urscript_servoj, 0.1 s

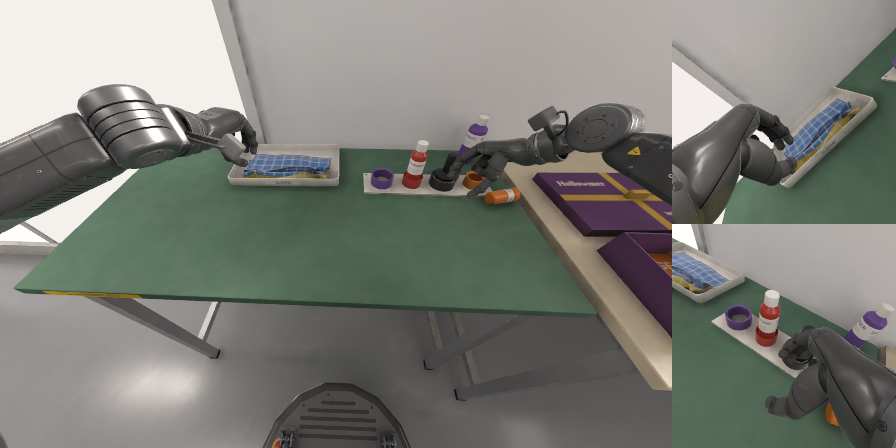R joints 98 63 -81 88 -78 57 -163, 583 -285 936, -8 39 -91, 98 22 0, 58, tips 15 10 124, 24 83 125, 6 83 126, -10 40 66, -22 39 59. L joints 100 58 -75 119 49 -67 52, 568 207 1012, 41 0 -91, -89 22 -40, 17, tips 15 -31 124, 24 -63 125, 6 -63 125, -10 -40 66, -21 -39 59. Torso joints 192. Base. Camera 152 3 1272, 66 2 -75, 3 -100 0
servoj([1.7029, 1.1002, -1.4086, 1.5366, -1.3611, 0.9914, -2.8368]) # right
rq_move(102) # right
set_thumb([0.015, 0.010, 0.124]) # right
set_index([0.024, 0.083, 0.125]) # right
set_middle([0.006, 0.083, 0.126]) # right
set_ring([-0.010, 0.040, 0.066]) # right
set_little([-0.022, 0.039, 0.059]) # right
servoj([1.7500, 1.0209, -1.3095, 2.0754, 0.8635, -1.1692, 0.9025]) # left
rq_move(210) # left
set_thumb([0.015, -0.031, 0.124]) # left
set_index([0.024, -0.063, 0.125]) # left
set_middle([0.006, -0.063, 0.125]) # left
set_ring([-0.010, -0.040, 0.066]) # left
set_little([-0.021, -0.039, 0.059]) # left
set_torso([0.192])
set_base([0.000, 0.000, 0.0000])

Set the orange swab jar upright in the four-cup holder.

servoj([1.7034, 1.1009, -1.4087, 1.5384, -1.3619, 0.9914, -2.8352]) # right
rq_move(101) # right
set_thumb([0.015, 0.011, 0.124]) # right
set_index([0.024, 0.082, 0.125]) # right
set_ring([-0.010, 0.041, 0.066]) # right
set_little([-0.021, 0.039, 0.059]) # right
servoj([1.7501, 1.0224, -1.3091, 2.0767, 0.8636, -1.1690, 0.9026]) # left
rq_move(209) # left
set_base([0.003, -0.055, -0.0018])
